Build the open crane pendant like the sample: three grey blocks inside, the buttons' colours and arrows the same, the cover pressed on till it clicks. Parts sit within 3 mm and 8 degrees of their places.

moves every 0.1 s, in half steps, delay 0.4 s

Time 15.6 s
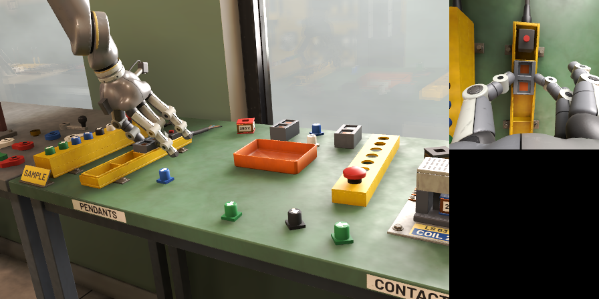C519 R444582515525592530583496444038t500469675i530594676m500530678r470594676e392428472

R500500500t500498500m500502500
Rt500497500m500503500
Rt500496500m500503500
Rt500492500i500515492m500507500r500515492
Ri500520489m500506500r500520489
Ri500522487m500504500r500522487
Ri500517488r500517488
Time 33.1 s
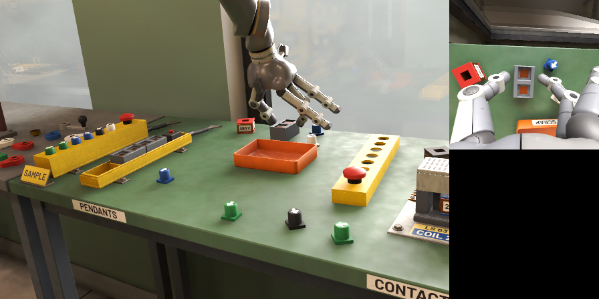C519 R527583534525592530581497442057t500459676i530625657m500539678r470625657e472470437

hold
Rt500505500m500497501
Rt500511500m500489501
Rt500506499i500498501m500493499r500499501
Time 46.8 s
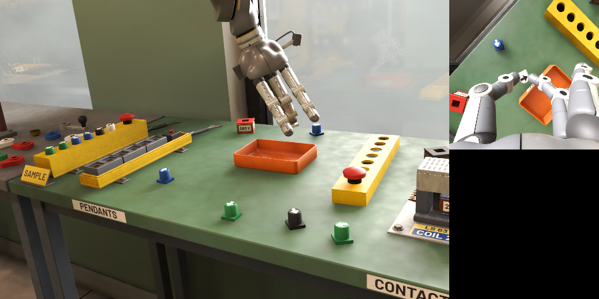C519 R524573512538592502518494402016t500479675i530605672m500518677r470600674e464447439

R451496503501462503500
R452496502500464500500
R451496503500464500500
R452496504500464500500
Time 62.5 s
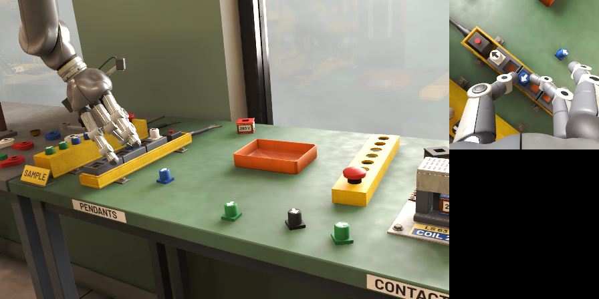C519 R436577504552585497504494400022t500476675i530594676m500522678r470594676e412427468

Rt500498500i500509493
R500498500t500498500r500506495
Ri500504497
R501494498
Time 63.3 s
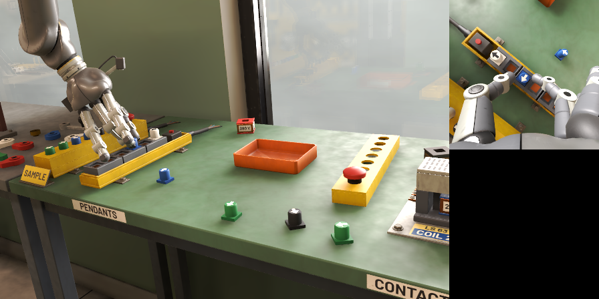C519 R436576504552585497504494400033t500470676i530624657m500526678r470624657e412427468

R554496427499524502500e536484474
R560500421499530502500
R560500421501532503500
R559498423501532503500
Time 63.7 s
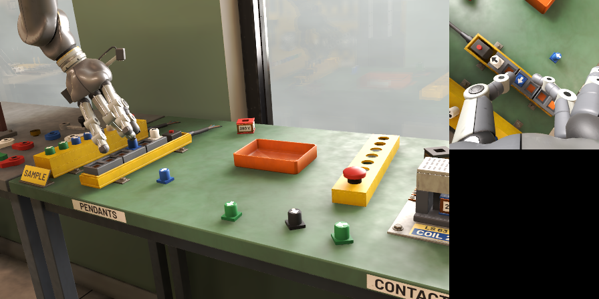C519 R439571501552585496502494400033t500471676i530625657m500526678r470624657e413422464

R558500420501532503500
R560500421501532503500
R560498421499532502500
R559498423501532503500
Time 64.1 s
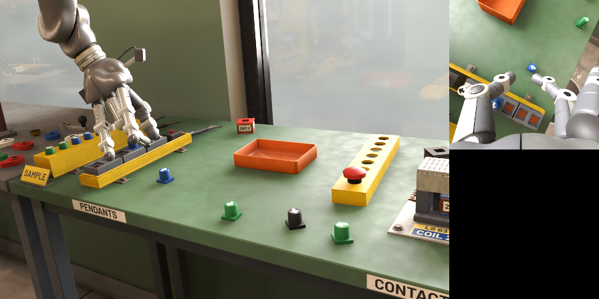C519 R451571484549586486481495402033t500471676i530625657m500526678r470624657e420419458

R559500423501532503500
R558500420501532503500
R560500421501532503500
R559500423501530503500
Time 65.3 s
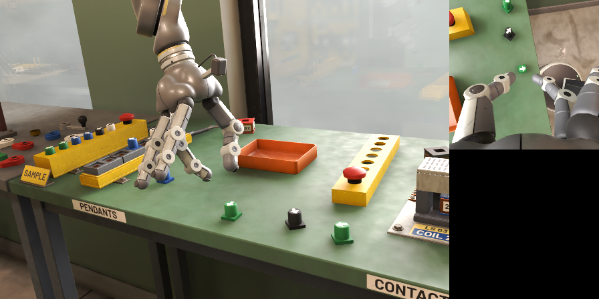C519 R487572434526589463425495434033t500471676i530625657m500526678r470624657e446417436

hold
R505514496
R509530491
R510542489500502500500
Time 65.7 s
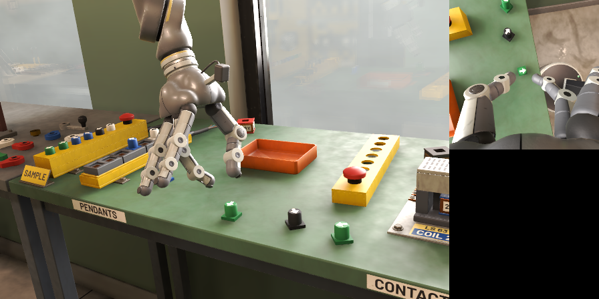C519 R488574433526589463425495434033t500471676i530625657m500526678r470624657e447419436

R510546489
R507536490500502500500
R505524496
R502514496
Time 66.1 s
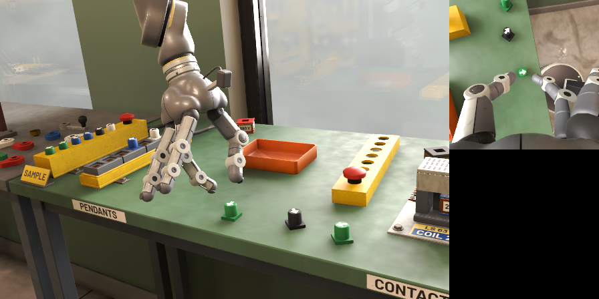C519 R489577432526589463425495434033t500471676i530625657m500526678r470624657e449421438

R501506498
hold
hold
Rt500504500m500496500
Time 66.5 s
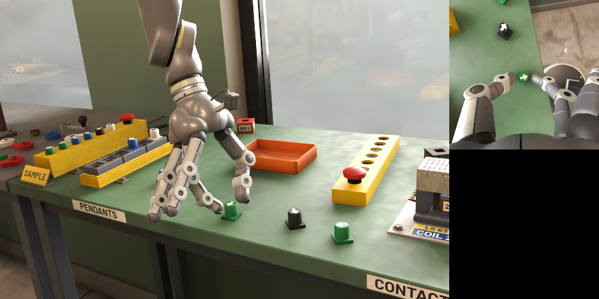C519 R490585430526589462424494435033t500471676i530625657m500526678r470624657e452428441

R500500500t500507500m500494500
Rt500503499i500499501m500494499r500499501
Rt500502500i500499500m500498500r500501500
Rt500504500m500496500
Rt500503501i500501499
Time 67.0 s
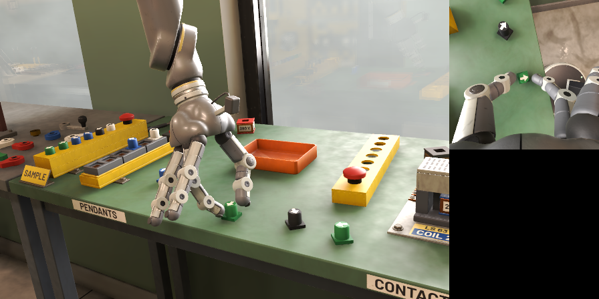C519 R490586430526589462424494435030t500472676i530625657m500525678r470624657e453429441

Rt500504500m500496500
Rt500501500m500498500
Rt500506498i500501499m500490497r500498501
Rt500511496i500496503m500482493r500494505
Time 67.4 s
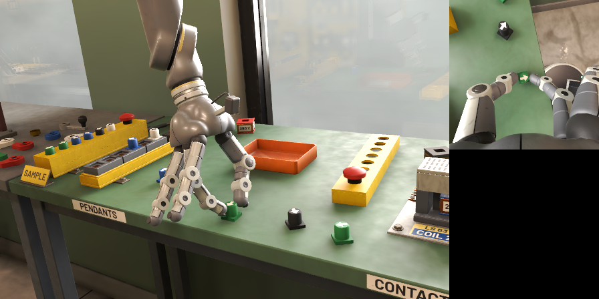C519 R490586430526589462424494435021t500476675i530620661m500520678r470625657e453429441

R500496500t500514495i500492506m500479491r500491507
R500478500i500492506r500492506
R500458504500498500500t500515494i500494504m500479491r500495504
R500454521500490500500i500498501r500498501
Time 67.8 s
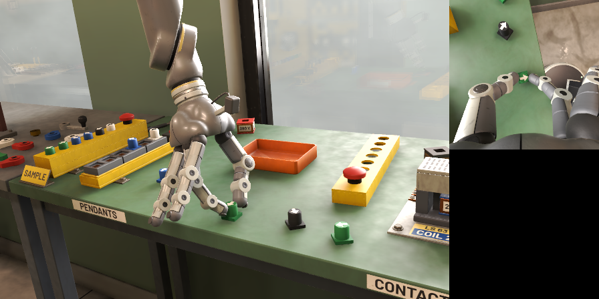C519 R490586430526589462424494435017t500478676i530622660m500518678r470622660e453429441

R499462536500480500500
R498474542500472500500t500514495i500503498r500500499
R497482539500466500500
R495488536500464500500
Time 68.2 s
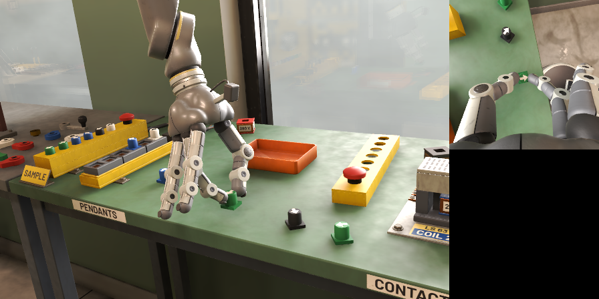C519 R491580431527589463425495434016t500479675i530607671m500517677r470608670e451425439

R493490535500462500500
R493492535500462500500
R492492537500464500500
R492492537500464500500e489490499
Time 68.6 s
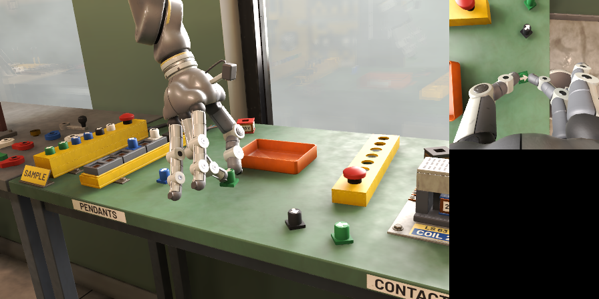C519 R490574440534589470442495419016t500479675i530605672m500517677r470603673e446419439

R490494536500464500500e493492496
R488496535502464501500
R486496535502462501500
R486494535500462500500
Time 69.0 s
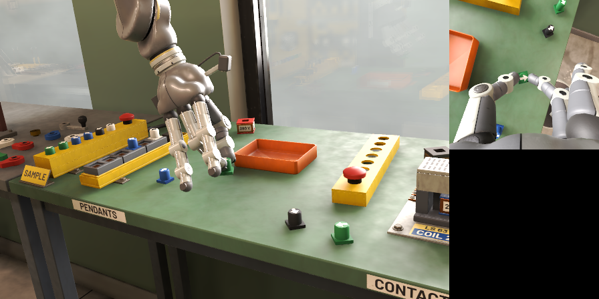C519 R489572449542589480468494405016t500479675i530605672m500517677r470603674e442417441

R487494534501464498500
R485496533502464501500
R482496534502464501500
R481496531500464500500
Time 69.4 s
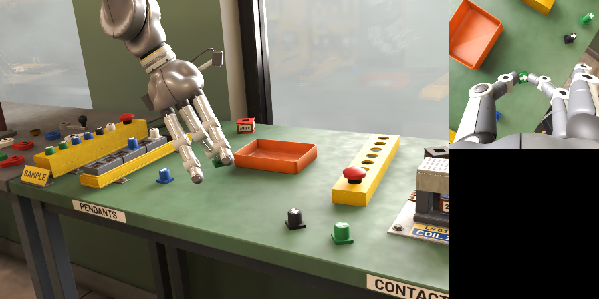C519 R486572457545589493497494400016t500479675i530605672m500517677r470603674e440415440

R480496530500462500500
R480496530502462501500
R478496529502464501500
R476498528500464500500
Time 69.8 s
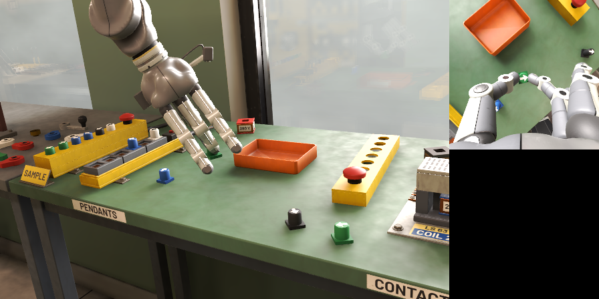C519 R482571465545589506525494403016t500479675i530605672m500517677r470603674e440414438

R474498527500464500500
R473498526502464501500
R474496524502462501500
R473498522500464500500
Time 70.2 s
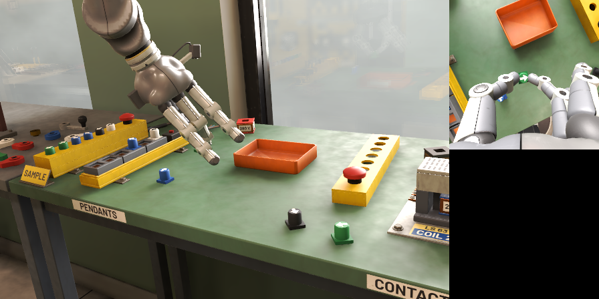C519 R478570472541589519551494414016t500479675i530605672m500517677r470603674e442413434

R471498521500464500500
R467498519502462501500
R467498519502462501500
R468498517502464501500
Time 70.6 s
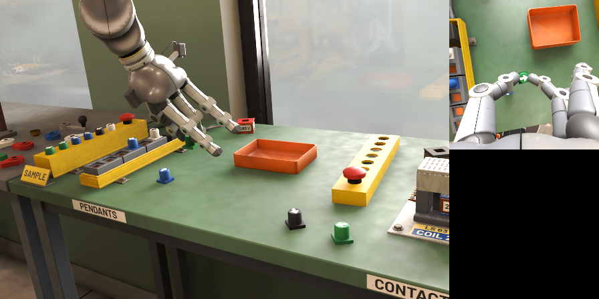C519 R471569478534589530574494433016t500479675i530605672m500517677r470603674e445413431

R467498516499464502500
R466498514499464502500
R467498512502464501500
R465500511502462501500
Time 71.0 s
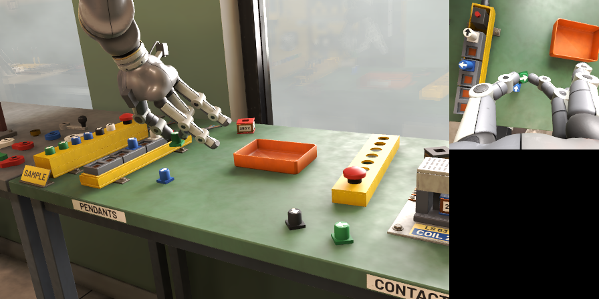C519 R464569483525589539590494457016t500479675i530605672m500517677r470603674e448413427

R465500511500462500500
R464498508499464502500
R464498508499464502500
R465498506502464501500
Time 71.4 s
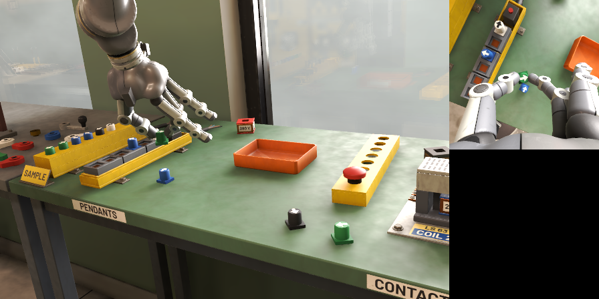C519 R456569486513589544599494484016t500479675i530605672m500517677r470603674e451414423

R463498505502464501500
R462500503499462502500
R463500501499462502500
R463500501500464500500
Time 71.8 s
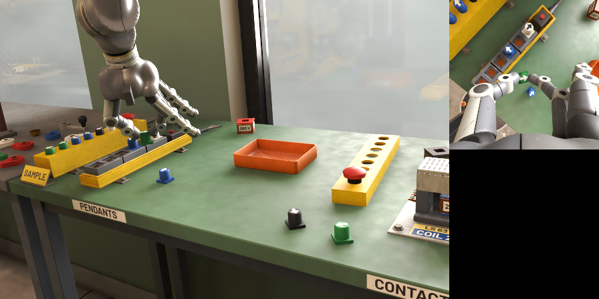C519 R447568488499589545599494513016t500479675i530605672m500517677r470603674e454415420

R462498500502464501500
R458498498501468503500
R462500496499476502500
R472508497500486500500
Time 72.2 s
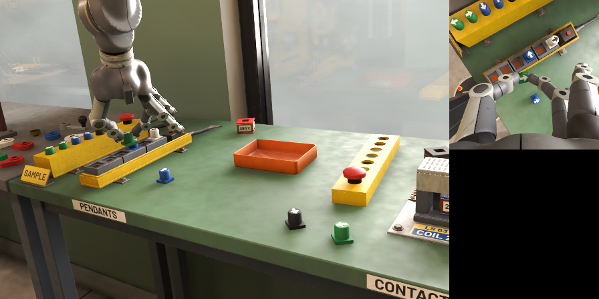C519 R438568488485589543590494544016t500479675i530606672m500517677r470603674e459418416

R483514498500496500500
R492514498
R496508500
R497504501
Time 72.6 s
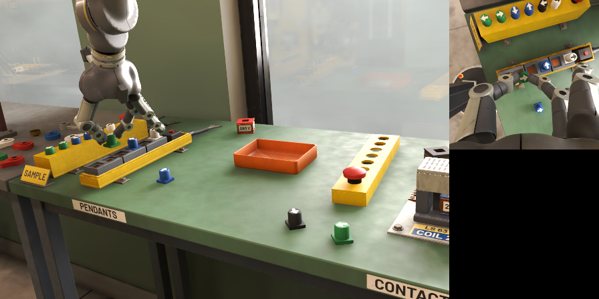C519 R430568488477589539580495560016t500479675i530606672m500517677r470603674e461420415

hold
hold
hold
R500514500500498500500
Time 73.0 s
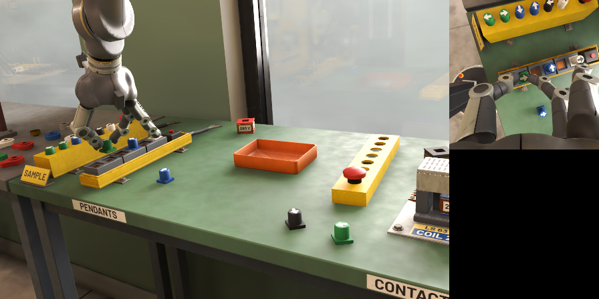C519 R428571488476589539580495560016t500479675i530606672m500517677r470603674e461422417

R500528500
R500524500500498500500
R500512500
R498508499
R500508500
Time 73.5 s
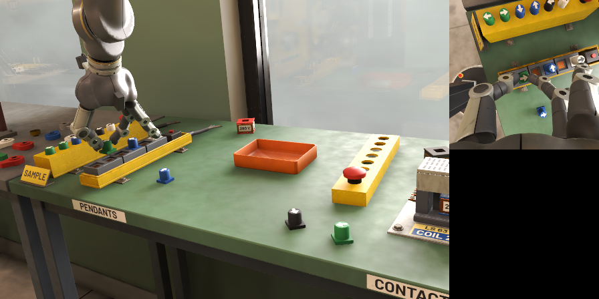C519 R428572488476589539580495560016t500479675i530606672m500517677r470603674e461423418

hold
hold
hold
Rt500507497i500501499m500490496r500503498
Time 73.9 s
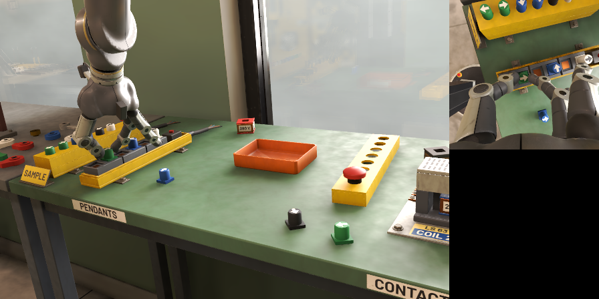C519 R428576488476589539579495561016t500479675i530606672m500517677r470603674e463426420

Rt500499500i500501500m500499500r500501500
Rt500498500m500501500
Rt500497500i500502499m500502500
R500500500t500497500m500504500
Rt500494500i500506496m500507500r500506496
Ri500511492m500507500r500513491
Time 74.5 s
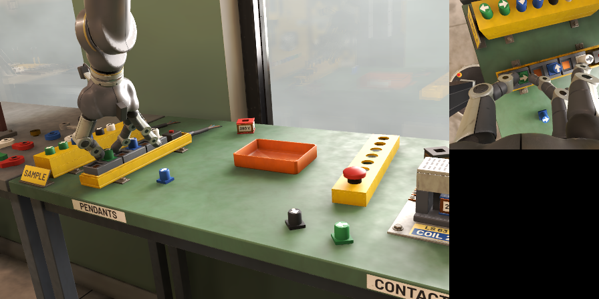C519 R428576488476589539579495561017t500478675i530604673m500518678r470602674e463426421

Ri500509493r500516489
Ri500509493r500515489
Ri500510492
Rr500505495
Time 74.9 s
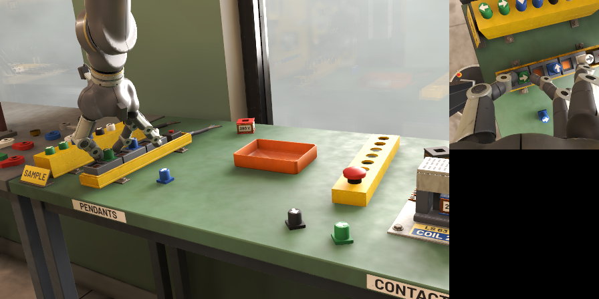C519 R428576488476589539579495561024t500474676i530607671m500522678r470604673e463426421

Ri500506495r500504496
hold
R500498500
R500486500
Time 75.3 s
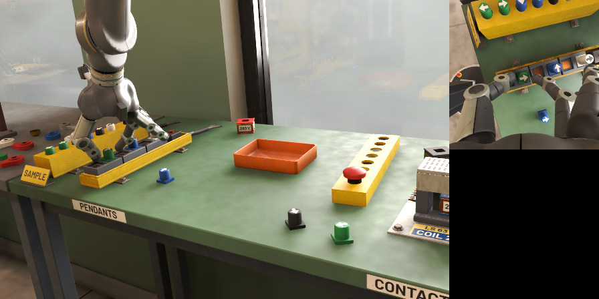C519 R428576488476589539579495561033t500471676i530621661m500527678r470621660e463426421

R500470500
R516468495500504500500
R542482484500510500500
R559494479500518500500
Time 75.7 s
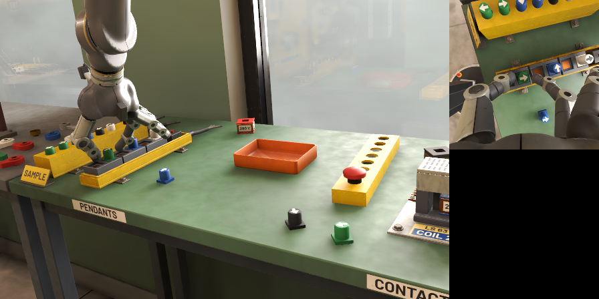C519 R428576488476589539579495561033t500471676i530624657m500527678r470624657e463426421

R558498476500526500500
R552500475500532500500
R550500474500534500500
R550500474500534500500
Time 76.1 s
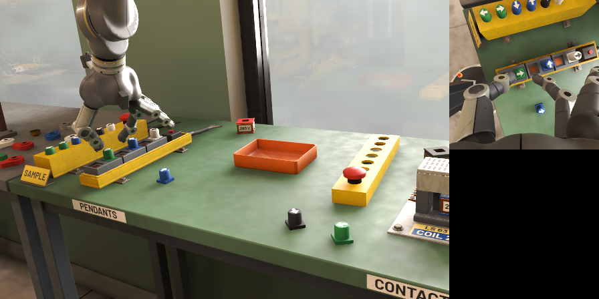C519 R432571486478589540581494558033t500471676i530624657m500527678r470624657e462422414

R550502470500534500500
R545502467500530500500
R542500468500524500500
R533506472500516500500
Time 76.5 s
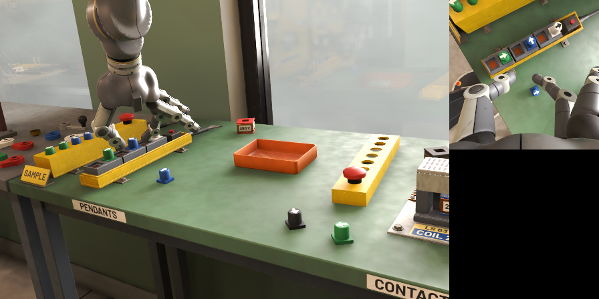C519 R445570481487589544592495538033t500471676i530625657m500527678r470624657e463420408

R518516483
R507516495
R503510499
hold
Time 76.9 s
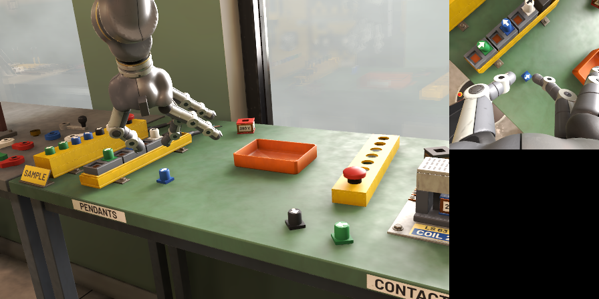C519 R455571474497589546599495516033t500471676i530625657m500527678r470624657e463419402

hold
hold
R500516504
R499532511
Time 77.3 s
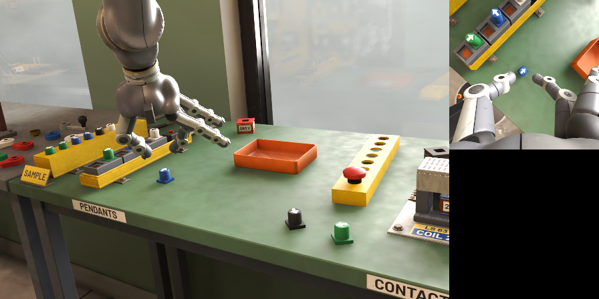C519 R458574472498589546599495513033t500471676i530625657m500527678r470624657e465421401

R499542515
R497546514
R497538510
R497524505
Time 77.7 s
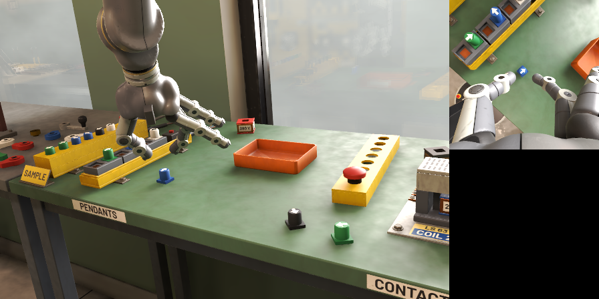C519 R458576472498589546599495513033t500471676i530625657m500527678r470624657e467425404

R501512503
R500506500
hold
hold
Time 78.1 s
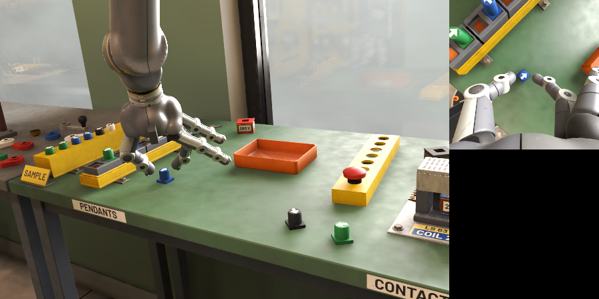C519 R458584475498589546599495513033t500471676i530625657m500527678r470624657e470431408

R500500500500498500500
hold
hold
Rt500504500m500497500
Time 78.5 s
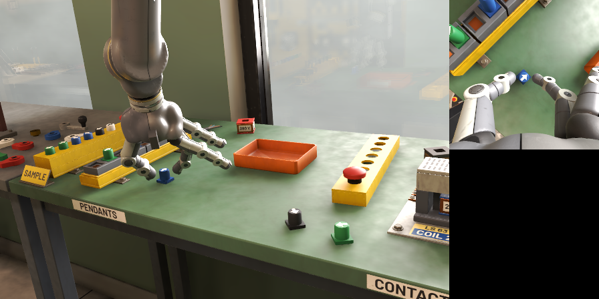C519 R458586475498589546599495513033t500471676i530625657m500527678r470624657e471433409

Rt500511500m500490500
Rt500503499i500499500m500495499r500499501
Rt500502500i500500499m500499500r500501500
Rt500504500i500501499m500496500
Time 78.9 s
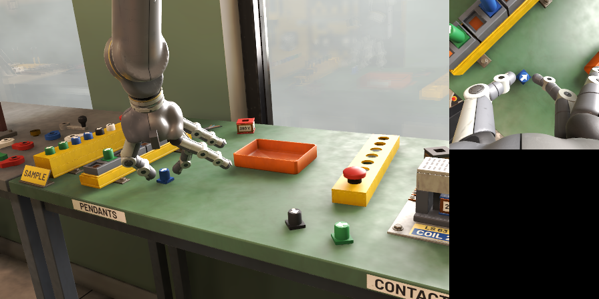C519 R458586475498589546599495514033t500471676i530625657m500527678r470624657e471433409

Rt500504501m500497501
hold
Rt500502500i500499501m500497499
Rt500507497i500495505m500488495r500498501
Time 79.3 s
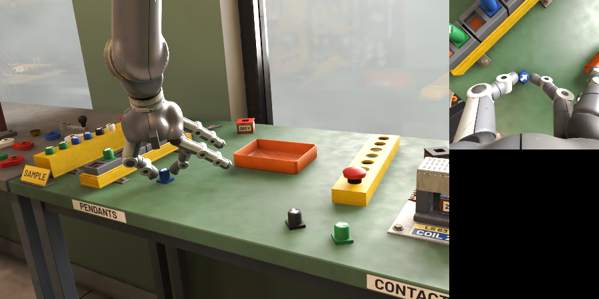C519 R458586475498589546599495514023t500476675i530623658m500522677r470625657e471433409

Rt500512495i500493506m500480492r500494505
R500496500t500513494i500493506m500479491r500491507
R500478500t500514494i500492506m500478491r500493505
R500460500500502500500i500492506r500495504
R499450506501508498500i500492506r500498501
